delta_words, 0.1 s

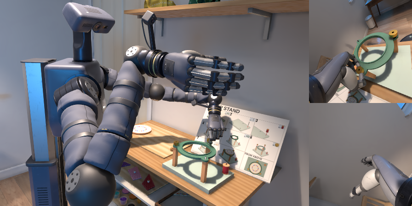R 152 45 481, 100 0 -3, -3 7 -100, 96, tips 15 -12 123, 21 106 124, 4 106 125, -13 107 122, -28 104 102. L 285 469 1032, -2 100 -2, 10 2 99, 10, tips 17 -29 106, 18 -62 107, 7 -45 63, -10 -43 56, -22 -42 51. Base. Camera 600, 1 26 96, 100 -4 0

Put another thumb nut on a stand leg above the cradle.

R right 0 L near 1 cw 7 close 10t500493497i502511495m500501500r500500500l501500500 B500500500
